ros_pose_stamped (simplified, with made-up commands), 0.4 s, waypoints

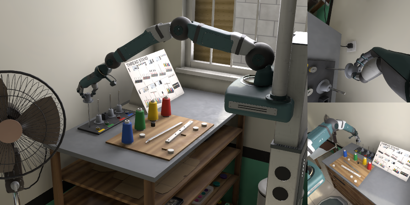R 844 97 183, 33 -37 -87, 75 66 1, 20, tips 15 29 124, 24 63 125, 6 64 125. Base. Camera -328 1674 846, 43 -84 -34, -89 -46 0
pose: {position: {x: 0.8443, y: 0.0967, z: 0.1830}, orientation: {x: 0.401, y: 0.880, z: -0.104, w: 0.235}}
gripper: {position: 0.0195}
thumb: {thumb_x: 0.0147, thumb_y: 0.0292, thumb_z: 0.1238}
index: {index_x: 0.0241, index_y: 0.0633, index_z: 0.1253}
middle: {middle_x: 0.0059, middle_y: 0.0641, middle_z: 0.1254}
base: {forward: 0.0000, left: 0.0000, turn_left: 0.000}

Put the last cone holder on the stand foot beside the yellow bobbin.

pose: {position: {x: 0.8446, y: 0.0955, z: 0.1700}, orientation: {x: 0.427, y: 0.875, z: -0.096, w: 0.208}}
gripper: {position: 0.0051}
thumb: {thumb_x: 0.0146, thumb_y: 0.0401, thumb_z: 0.1208}
index: {index_x: 0.0235, index_y: 0.0586, index_z: 0.1239}
middle: {middle_x: 0.0059, middle_y: 0.0571, middle_z: 0.1224}
base: {forward: 0.0001, left: 0.0000, turn_left: 0.000}
